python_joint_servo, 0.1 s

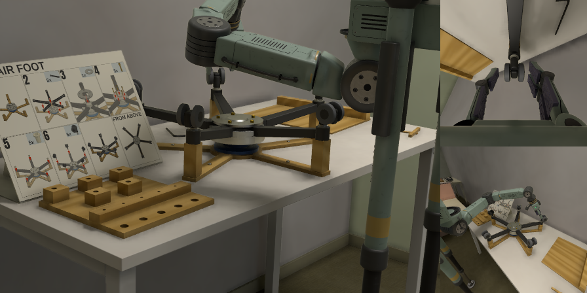R joints -27 99 77 90 95 75 152, 837 -247 196, 41 -31 -86, 60 80 0, 58. Torso joints 600. Base. Camera -487 1323 513, 62 -74 -26, -76 -65 3
arm.servo_j([-0.477, 1.724, 1.344, 1.575, 1.662, 1.311, 2.652])
arm.gripper.move(0.058)
torso.move(0.600)
base.move(0.000, 0.000, 0.000)

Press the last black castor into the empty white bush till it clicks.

arm.servo_j([-0.540, 1.777, 1.276, 1.659, 1.597, 1.369, 2.617])
arm.gripper.move(0.085)
